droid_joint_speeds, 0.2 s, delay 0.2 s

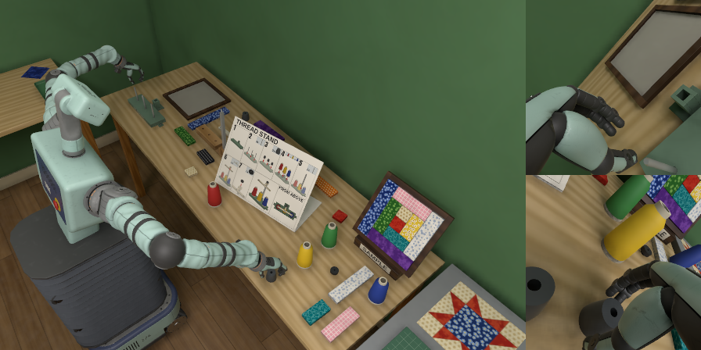R joints 70 112 -100 103 -132 23 -116, 424 -587 27, 0 0 -100, 90 -44 0, 48, tips 13 8 105, 20 69 106, 5 69 105. L joints 50 92 -43 61 127 -59 -7, 548 622 131, 0 0 -100, -100 1 0, 27, tips 13 -20 105, 20 -59 106, 5 -59 105. Torso joints 177. Base. Camera -60 -1133 1287, 43 54 -72, 78 -63 1

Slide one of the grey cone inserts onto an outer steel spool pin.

[0.00, -0.01, 0.00, -0.01, 0.01, 0.00, -0.01, 0.48, 0.000, 0.026, -0.001, -0.003, -0.022, -0.001, 0.000, -0.015, -0.001, 0.01, -0.01, 0.00, 0.00, -0.01, 0.00, 0.01, 0.67, 0.000, 0.000, 0.000, 0.000, 0.000, 0.000, 0.000, 0.000, 0.000, 0.000, 0.000, 0.000, 0.00]
